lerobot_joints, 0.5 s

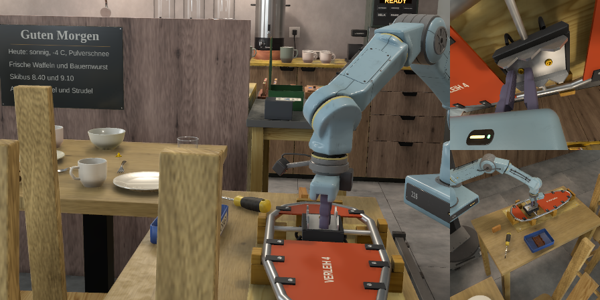R joints -34 56 -1 63 -20 72 -137, 611 362 73, 1 -1 -100, -50 -87 0, 15. Torso joints 485. Base. Camera 1077 1417 445, -25 -95 -21, -97 25 2
{"j1.pos": -33.7, "j2.pos": 55.6, "j3.pos": -0.6, "j4.pos": 63.0, "j5.pos": -20.0, "j6.pos": 72.1, "j7.pos": -136.6, "grip.pos": 21, "t1.pos": 485.1, "forward.pos": 0.0, "left.pos": 0.0, "turn_left.pos": 0.0}

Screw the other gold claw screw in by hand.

{"j1.pos": -29.5, "j2.pos": 56.5, "j3.pos": 8.0, "j4.pos": 61.8, "j5.pos": -28.3, "j6.pos": 72.7, "j7.pos": -167.7, "grip.pos": 20, "t1.pos": 485.0, "forward.pos": 0.0, "left.pos": 0.0, "turn_left.pos": 0.0}
